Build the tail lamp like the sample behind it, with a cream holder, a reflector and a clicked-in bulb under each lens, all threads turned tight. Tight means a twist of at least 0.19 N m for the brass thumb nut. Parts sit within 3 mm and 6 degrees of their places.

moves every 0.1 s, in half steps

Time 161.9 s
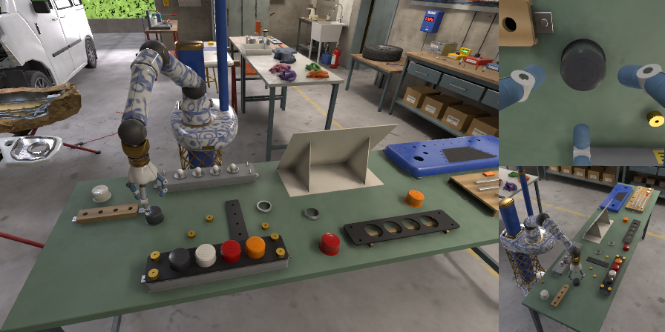C535 R420652420500600500595500469071t500456647i538522647m462522647e421553493

R501526499
R503538500
R501544501
R501542501
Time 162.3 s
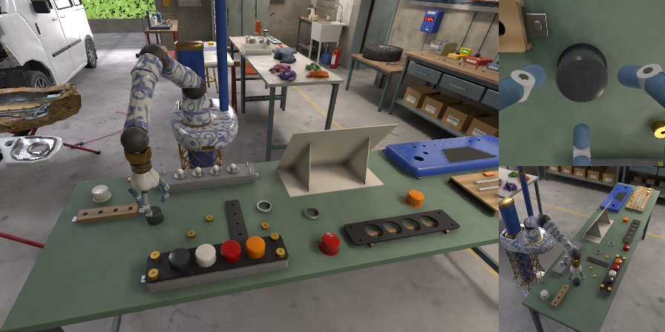C535 R420660420500600500595500468071t500456647i538522647m462522647e421556490

R500538500
R500532500
R500524500
R500514500
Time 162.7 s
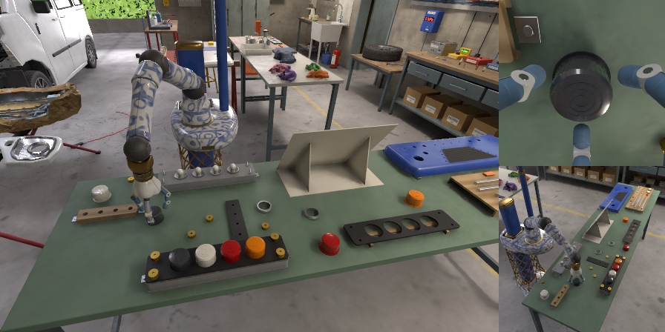C535 R420667420500600500595500468071t500456647i538522647m462522647e421559488

hold
hold
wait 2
Rt500503500i498498500m503499500
Rt500505500i496497500m504498500
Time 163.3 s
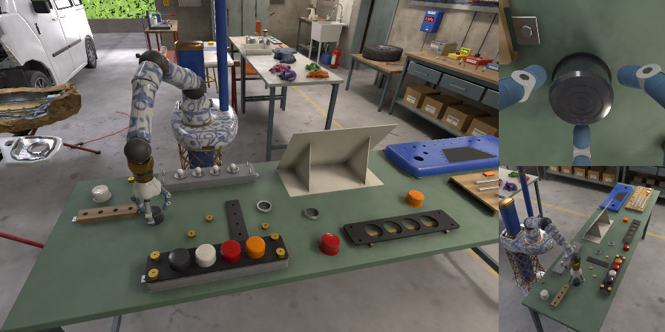C535 R420667420500600500595500468069t500458647i537521647m463521647e421560488

Rt500505500m504498500
Rt500505500i496498500m504497500
Rt500505500i496498500m504497500
Rt500505500i496498500m505497500
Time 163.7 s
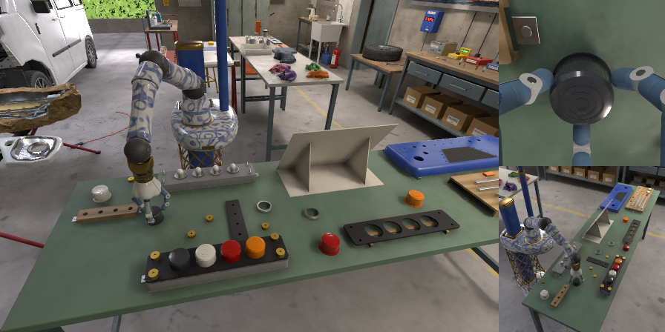C535 R420667420500600500595500468057t500464647i532519647m468518647e421560488

Rt500505500i496498500m505498500
Rt500505500i496498500m505498500
Rt500503499i497498499m503498499
Rt500506498i491495497m508494497
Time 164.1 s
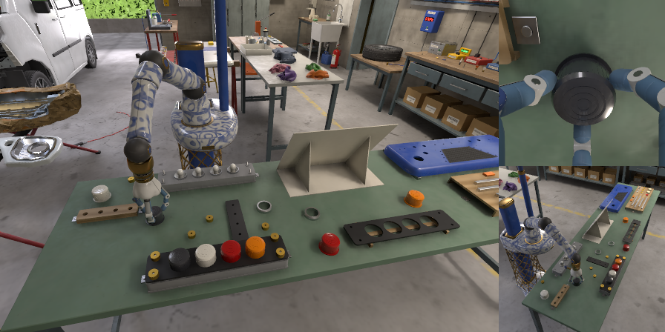C535 R420667420500600500595500468053t500467647i531518647m470517647e421560488

Rt500510496i486492495m514491495
Rt500511496i485492495m515492495
hold
Rm514492495
hold
Rt500510497
hold
R500498500
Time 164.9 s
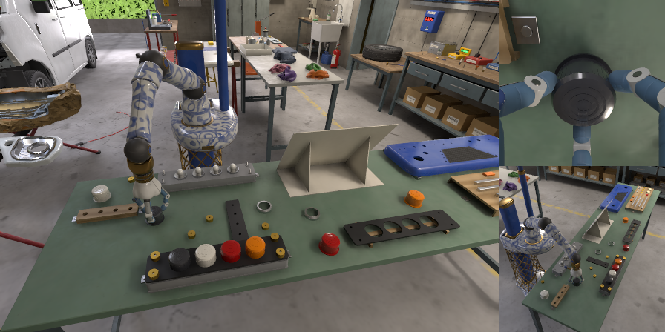C535 R420667420500600500595500468051t500468646i530517646m471517646e421560488

R500484500
R500466500
R501440504
R504422513
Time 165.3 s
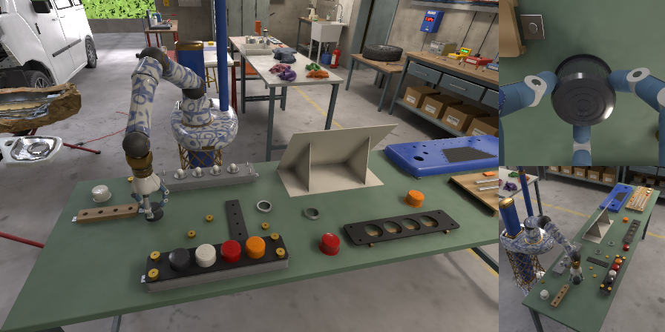C535 R420660420500600500595500468051t500468646i530517646m471517646e421556490

R508414531
R514420554
R519440574
R523462589
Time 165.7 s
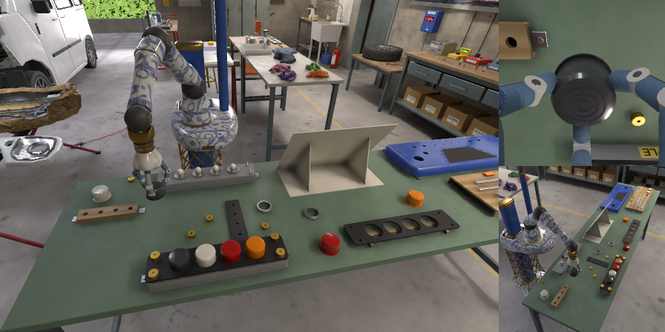C535 R423644430500600499595500469051t500468646i530517646m471517646e423542502

R526482598
R528494602
R529498603
R528500602
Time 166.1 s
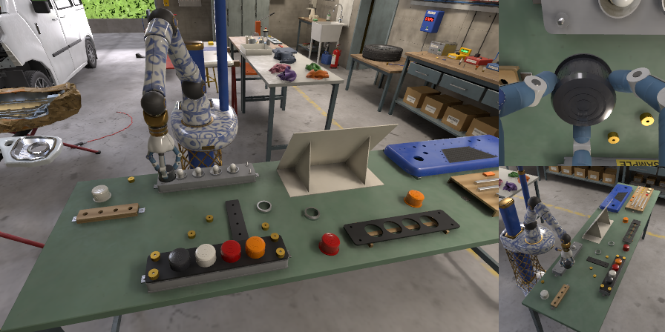C535 R429642451499600499595500469051t500468646i530517646m471517646e427530517

R526502598
R523504589
R517512562
R510520533501500499500
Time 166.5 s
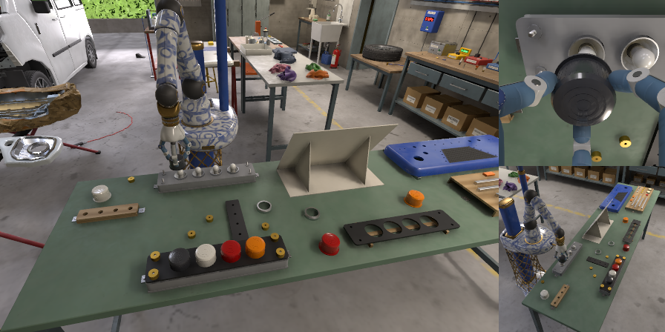C535 R434643469499600499595501469051t500468646i530517646m471517646e431524528

R504516513
hold
hold
hold
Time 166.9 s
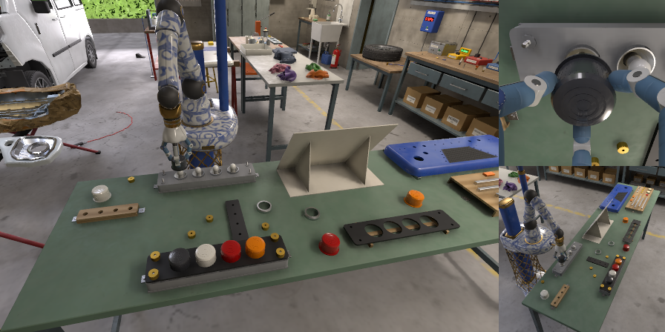C535 R434645471500600500595500469051t500468646i530517646m471517646e431524528

R497516500
R497530500
R497538500
R499538501
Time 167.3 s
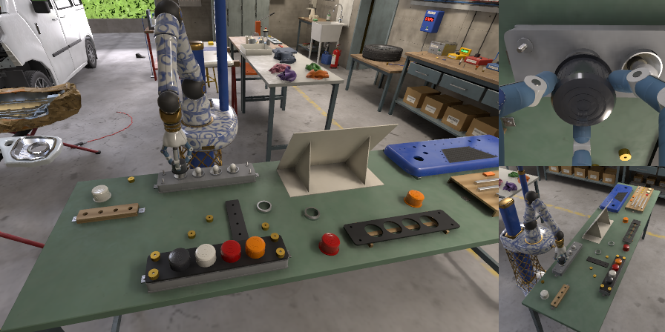C535 R434650471500600500595500469051t500468646i530517646m471517646e430526524

R499532501
R500524500
R500518500
R500516500
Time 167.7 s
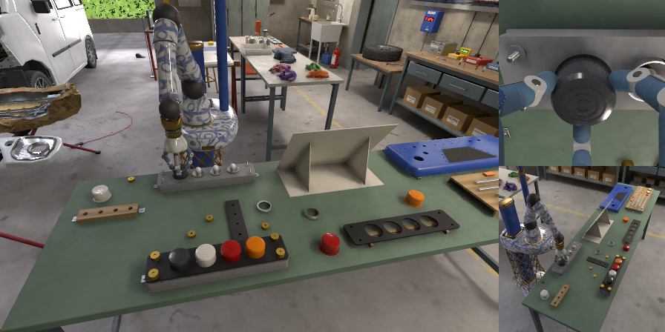C535 R434656471500600500595500469051t500468646i530517646m471517646e429528519

hold
R500502500
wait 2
Rt500505499i493496498m508496498
Rt500499500i499500500m501500500
Ri501500500m499500500
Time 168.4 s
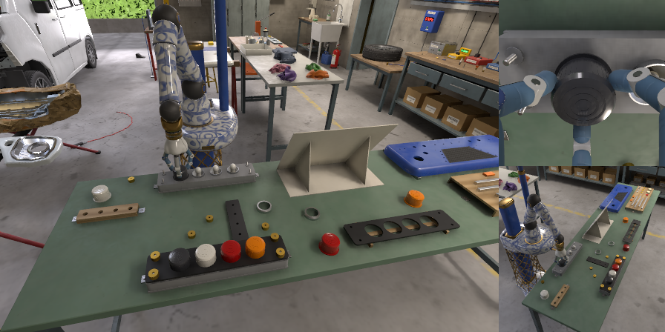C535 R434657471500600500595500469052t500467646i531518646m470517647e429528518

Rt500499500i501501500m499501500
Rt500498500i502501500m498501500
Rt500498500i502501500m498501500
Rt500494500i504503500m496502500
Ri503502500
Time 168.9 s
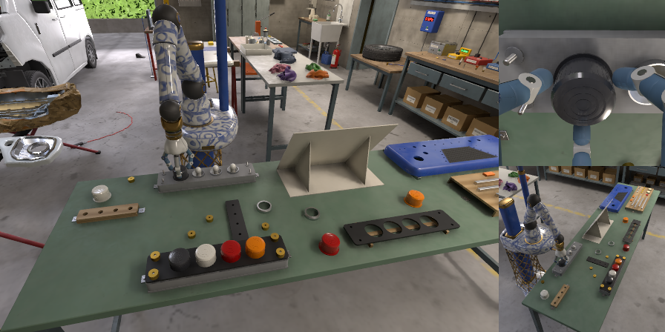C535 R434657471500600500595500469062t500461646i534520646m466519647e429528518

hold
hold
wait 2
R500486500
R497468500
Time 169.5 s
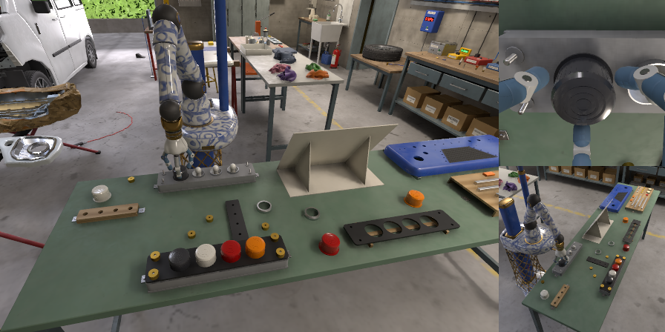C535 R434656471500600500595500469065t500459646i535521646m465520647e429528519

R487446498
R473436493t500497500i502501500m497502500
R444452483i503501500
R418478477
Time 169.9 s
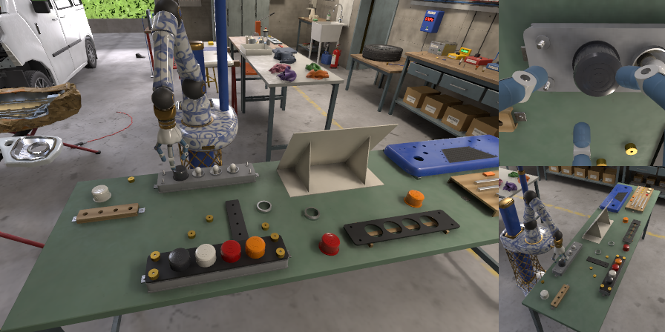C535 R428645469500600499595500469069t500457646i537521646m463521647e428525527

R403494472
R401498474
R401498474
R401500474
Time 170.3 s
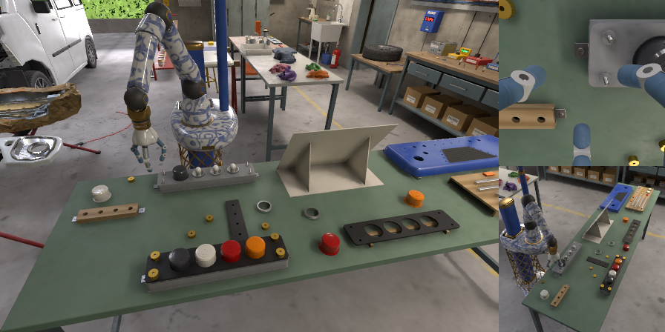C535 R407644463501600500595499469071t500457646i538522646m462522647e420528523

R401500471
R403500472
R403500472
R403500472
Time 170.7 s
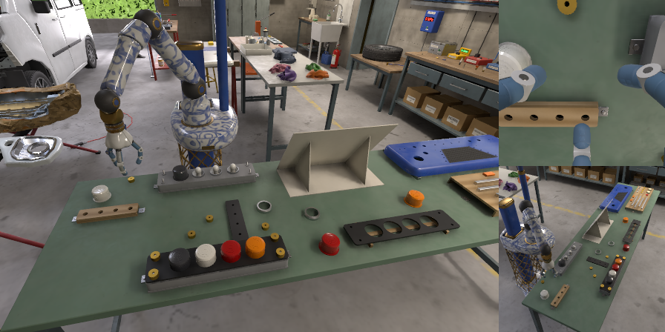C535 R386644457501600500595499469071t500457646i538522646m462522647e410533519

R403500472500500503500
R404502474
R415516477
R431532481
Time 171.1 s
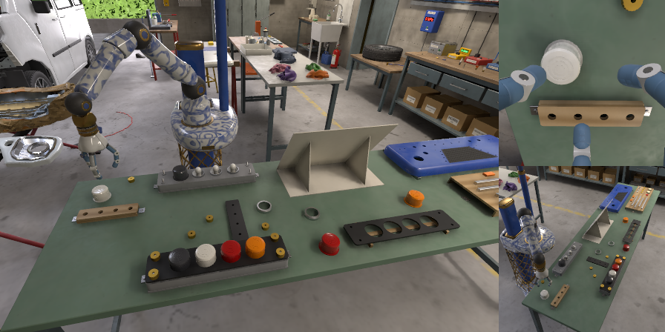C535 R366645452500600500595500469071t500457646i538522646m462522647e400542514

R459538487
R483534494
R497520497
R500506500
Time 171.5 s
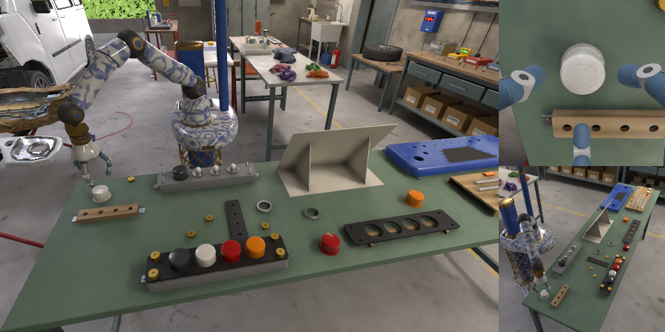C535 R360652450500600500595500469071t500457646i538522646m462522647e396548510

hold
hold
R503512497
R503526494
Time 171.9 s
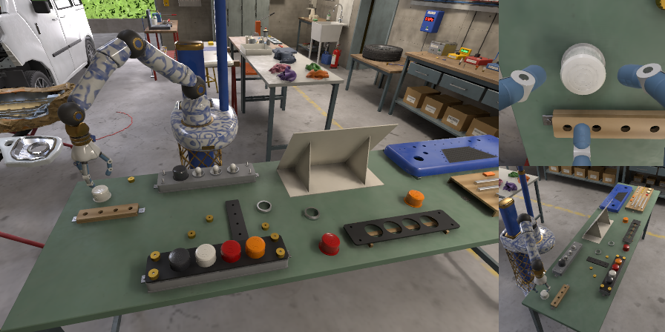C535 R360653450500600500595500469071t500457646i538522646m462522647e396548510

R501538493
R501544493
R503544494
R501536499
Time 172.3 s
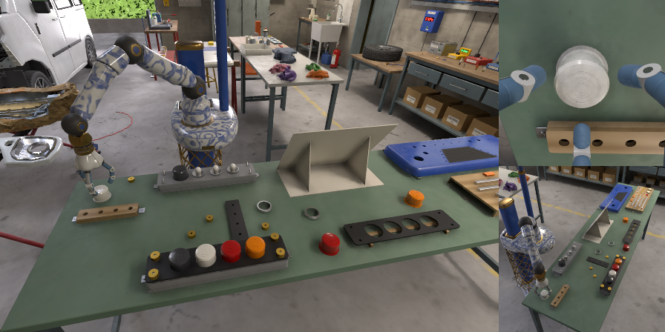C535 R361662449500600500595500469071t500457646i538522646m462522647e394553507

R500530500
R500526500
R500516500
hold
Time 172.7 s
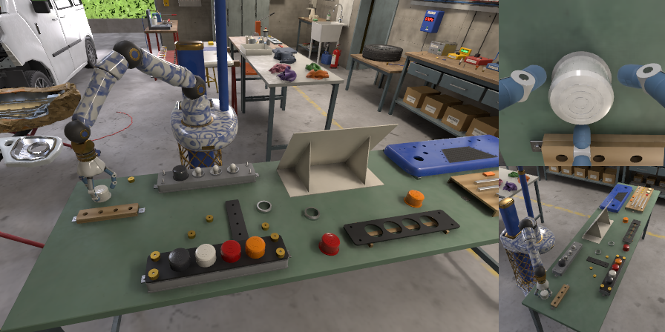C535 R361667448500600500595500468071t500457646i538522646m462522647e393555505

hold
hold
Rt500503500i498499500m503498500
Rt500505500i496498500m504497500
Ri496498500m505497500
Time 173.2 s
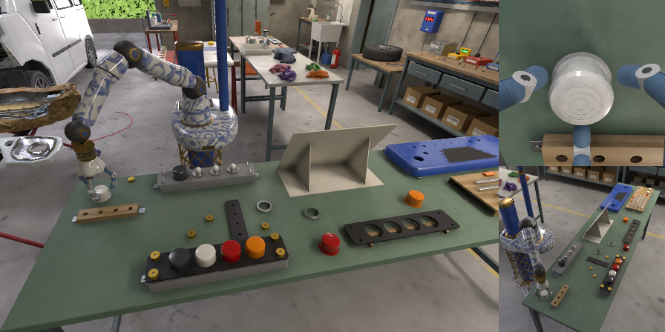C535 R361667449500600500595500468067t500459646i537521646m464520647e393555505

Rt500505500i496498500m505497500
Rt500505500i496498500m505498500
Rt500505500i496498500m505497500
Rt500505500i496498500m505497500
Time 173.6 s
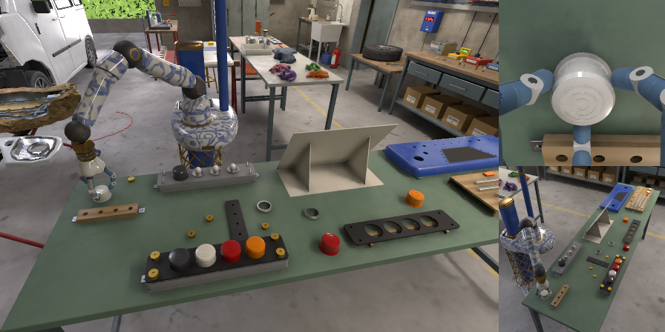C535 R361667449500600500595500468055t500465647i532518646m470518647e393555505

Rt500502500i496498500m502499500
Rt500502499i497498499m504498498
Rt500507498i491495498m510494497
Rt500511497i486492496m515491495
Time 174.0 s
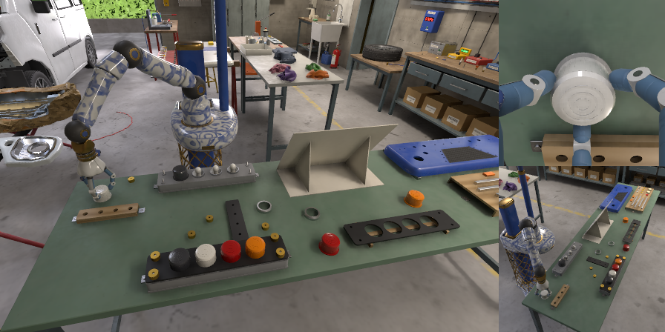C535 R361667449500600500595500468052t500466646i531517647m471516647e393555505

Rt500511497i486492495
Rm514492495
hold
hold
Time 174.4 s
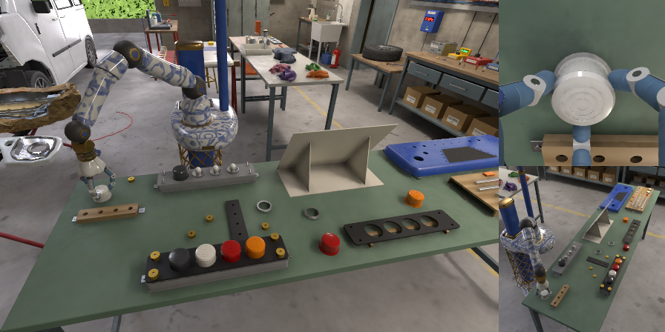C535 R361667449500600500595500468051t500467646i530517646m472516646e393555505

R500484500
R500466500
R500444500
R500424500
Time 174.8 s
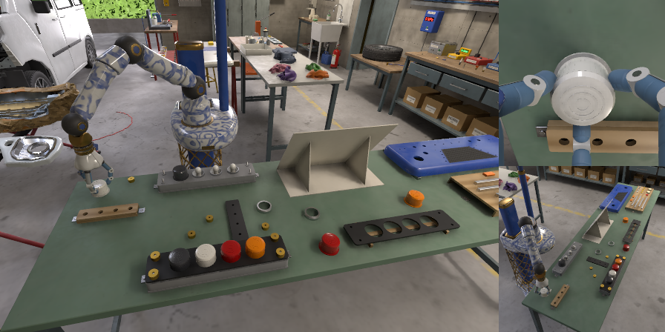C535 R361659448500600500595500469051t500467646i530517646m472516646e394552507

R500408506
R498404516
R494414537
R490432561501500499500
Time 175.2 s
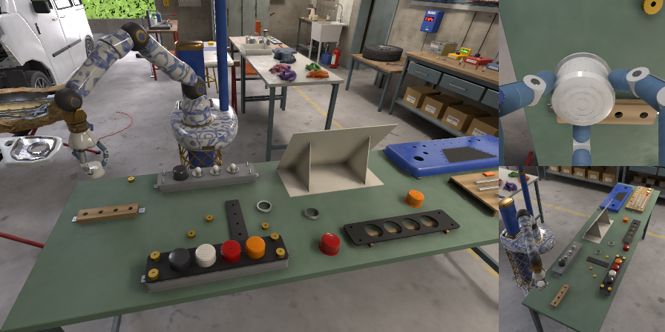C535 R360640454499600499595500469051t500467646i530517646m472516646e398542515

R487458583
R487482595
R485494593
R487500583
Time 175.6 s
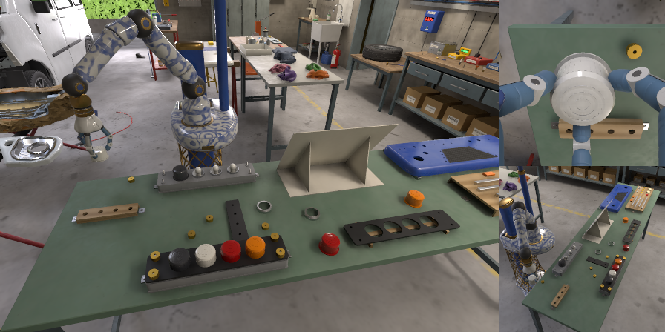C535 R357636473500600499595500469051t500467646i530517646m472516646e401533527

R491512559
R496520530
R499516510
hold
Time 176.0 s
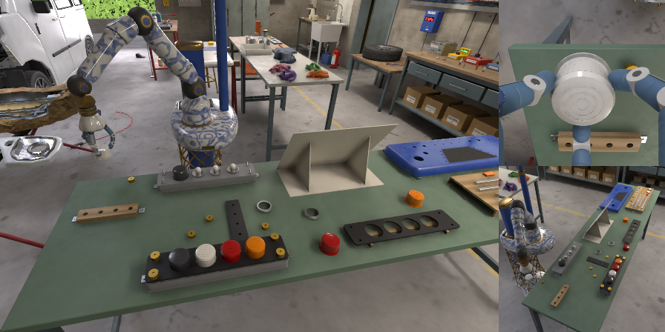C535 R356639479500600500595500469051t500467646i530517646m472516646e401532531

hold
hold
hold
B501505500
B504514500
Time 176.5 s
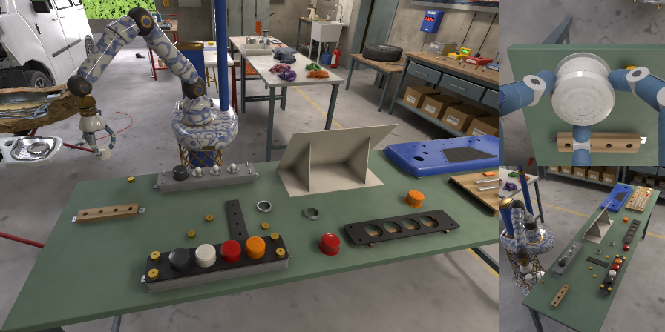C535 R357639479500600500595500469051t500467646i530517646m472516646e402532530

B507524500
B509534500
B512543500
R501498501 B514550500
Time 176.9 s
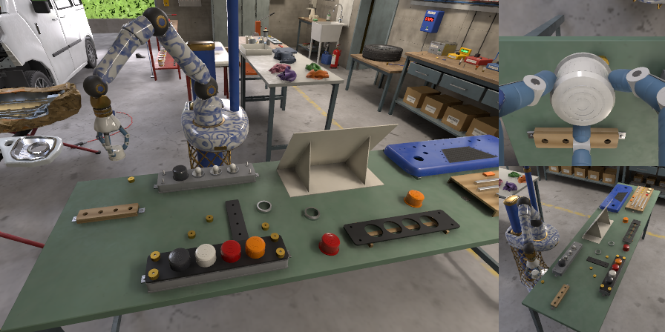C535 R374639478500600500595500469051t500467646i530517646m472516646e416532529

B516556500
B517562500
B518565500
B518567500
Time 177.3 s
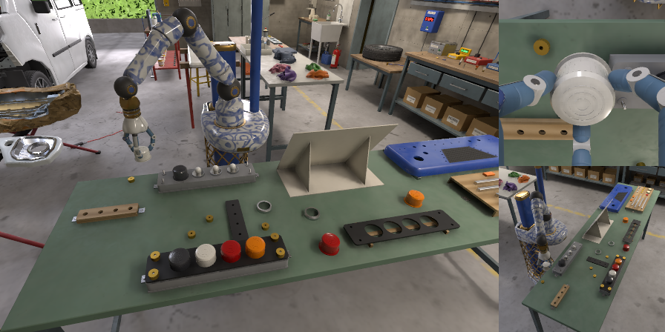C535 R401639476500600500595500469051t500467646i530517646m472516646e442532528

B518567500
B518565500
B517562500
B516558500
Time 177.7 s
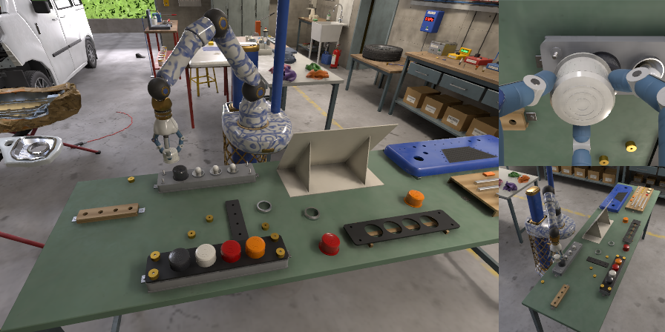C535 R429639474500600500595500469051t500467646i530517646m472516646e471532526

B514552501
B512545501
B510536500
B508527499
